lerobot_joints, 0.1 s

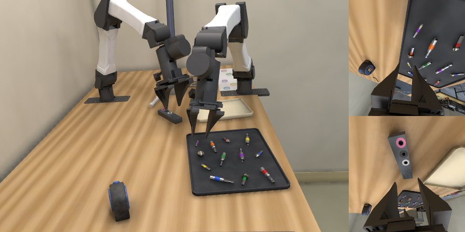R joints 54 19 96 44 98 13, 305 19 60, 32 21 -93, -63 78 -4, 52. L joints 18 43 58 52 89 27, 552 118 71, 41 -15 -90, -10 97 -21, 34. Camera 1298 145 466, -91 -11 -41, -8 99 -9
{"right_j1.pos": 54.4, "right_j2.pos": 19.4, "right_j3.pos": 96.0, "right_j4.pos": 43.8, "right_j5.pos": 97.9, "right_j6.pos": 13.5, "right_grip.pos": 70, "left_j1.pos": 17.9, "left_j2.pos": 43.2, "left_j3.pos": 58.4, "left_j4.pos": 52.4, "left_j5.pos": 89.4, "left_j6.pos": 26.6, "left_grip.pos": 45}

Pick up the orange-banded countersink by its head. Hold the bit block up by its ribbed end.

{"right_j1.pos": 54.4, "right_j2.pos": 20.3, "right_j3.pos": 96.1, "right_j4.pos": 42.7, "right_j5.pos": 97.3, "right_j6.pos": 13.5, "right_grip.pos": 70, "left_j1.pos": 18.0, "left_j2.pos": 44.3, "left_j3.pos": 57.7, "left_j4.pos": 52.5, "left_j5.pos": 89.7, "left_j6.pos": 26.7, "left_grip.pos": 45}
